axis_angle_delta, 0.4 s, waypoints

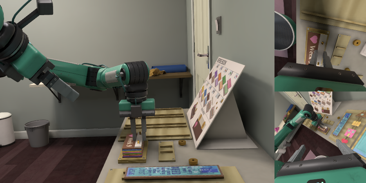R 557 -90 282, 14 78 -60, 78 -47 -42, 110. L 644 214 49, 1 0 -100, 98 18 1, 19. Camera 870 -590 354, -26 95 -18, 96 26 -6

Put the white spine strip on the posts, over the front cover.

right position: 0.0 0.0 0.0
left position: 0.0 0.0 0.0; gripper: 3.4
